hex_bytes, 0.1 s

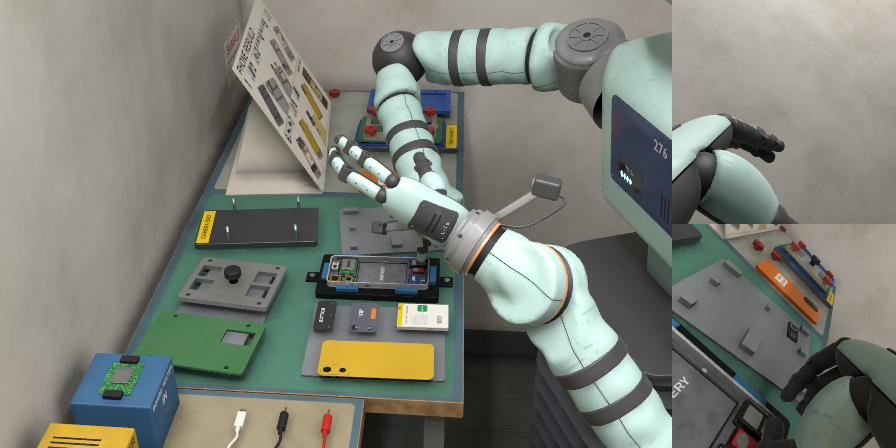R 108 834 1226, -4 99 11, 15 -10 98, 9, tips 15 24 91, 14 55 92, 5 37 62. L 29 420 799, -37 -17 91, 83 39 41, 81, tips 13 10 103, 18 -89 104, 3 -89 105. Base. Camera 872, -2 53 85, 100 4 0

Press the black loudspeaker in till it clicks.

80B7EE80E8217DC996F678008008008027F4801800800800800800800800800800000800800800800800800800800800800800800
